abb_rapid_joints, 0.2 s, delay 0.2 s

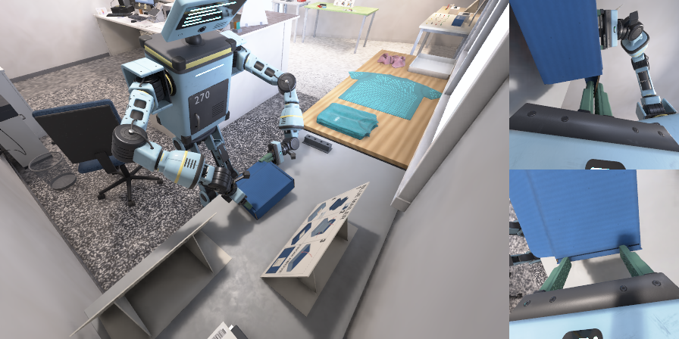R joints 98 50 -113 88 110 -45 -54, 500 -251 80, 8 42 -90, 98 -17 1, 89. L joints 88 16 -135 67 -137 -63 101, 438 -26 103, -16 -99 0, -34 5 94, 5. Torso joints 498. Base. Camera 929 -694 860, -45 56 -70, 78 62 -1
T_ROB_R: MoveAbsJ [97.7,49.9,-113.4,88.2,110.1,-45.2,-54.1], vmax, fine, tool0;
T_ROB_R: g_MoveTo 89.5;
T_ROB_L: MoveAbsJ [87.6,15.9,-134.7,66.5,-137.3,-63.1,100.7], vmax, fine, tool0;
T_ROB_L: g_MoveTo 5.0;
Set_torso [497.8];
Set_base [0.0,0.0,0.0];

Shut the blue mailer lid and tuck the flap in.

T_ROB_R: MoveAbsJ [98.0,49.8,-113.4,88.7,109.8,-46.4,-53.8], vmax, fine, tool0;
T_ROB_R: g_MoveTo 89.8;
T_ROB_L: MoveAbsJ [88.8,17.3,-135.1,69.9,-137.2,-58.3,97.7], vmax, fine, tool0;
T_ROB_L: g_MoveTo 26.0;
